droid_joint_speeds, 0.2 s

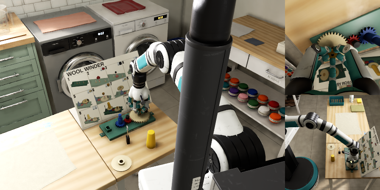R joints -4 68 61 0 51 -26, 741 50 64, 0 0 -100, 86 51 0, 21, tips 0 -19 146, 17 -6 146, 11 15 146, -10 15 146, -17 -6 146. Torso joints 759. Base. Camera -313 341 960, 77 -23 -59, -28 -96 0

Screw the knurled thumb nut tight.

[0.00, 0.00, 0.00, 0.00, 0.00, 0.04, 0.96, 0.000, 0.000, 0.000, 0.000, 0.000, 0.000, 0.000, 0.000, 0.005, -0.006, -0.007, 0.000, -0.004, 0.003, 0.005, 0.000, 0.000, 0.000, 0.00]
